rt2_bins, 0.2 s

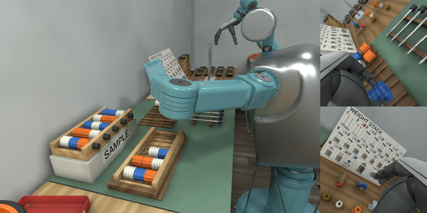R 440 -281 317, 0 0 -100, 100 0 0, 96, tips 15 -12 123, 21 106 124, 4 106 125. L 507 231 92, 4 0 -100, -30 96 -1, 17, tips 15 -25 124, 15 -69 125, 7 -44 65. Base. Camera -10 939 447, 58 -73 -37, -80 -60 -7

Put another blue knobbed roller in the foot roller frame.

0 128 128 128 128 128 128 0 128 128 128 128 128 128 128 128 128 117 164 128 130 125 128 250 128 128 128 128 128 128 128 128 128 128 128 128
